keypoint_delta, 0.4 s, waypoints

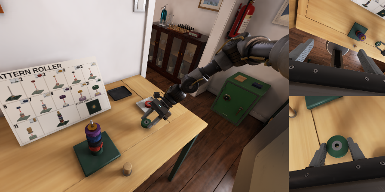R 72 543 477, -64 67 -37, -50 0 87, 51. L -324 69 182, 0 100 0, 64 0 77, 110. Camera 582, 7 62 78, 99 -11 0

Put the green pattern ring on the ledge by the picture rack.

R499508499495500509505500493 L500500500
